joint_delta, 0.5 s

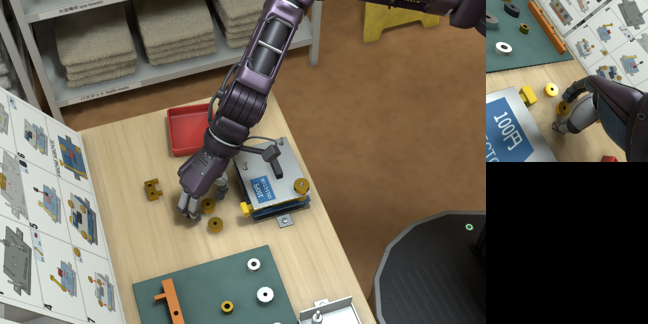R joints 105 32 -123 83 82 -35 40, 621 -113 862, 0 1 -100, 94 35 0, 43, tips 13 9 104, 20 65 106, 6 65 105, -8 35 51, -19 34 47. Torso joints 568. Base. Camera 766 552 1923, -18 -56 -81, -94 34 -3

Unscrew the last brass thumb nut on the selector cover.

R545511530510552445460496t500504500i501500500m500500500r500500504l500500502 B500500500
